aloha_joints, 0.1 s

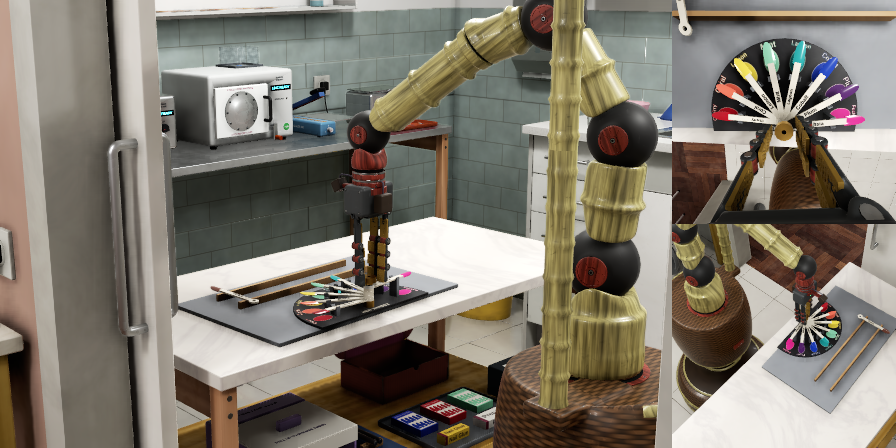R joints -21 -6 28 105 0 53 -168, 458 165 82, 0 0 -100, 14 -99 0, 38. Torso joints 32. Camera -992 1401 648, 76 -61 -24, -63 -78 -1
[-0.363, -0.104, 0.492, 1.829, 0.006, 0.920, -2.924, 0.29, 0.032]

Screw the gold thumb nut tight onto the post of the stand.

[-0.362, -0.105, 0.492, 1.830, 0.005, 0.922, -2.925, 0.13, 0.032]
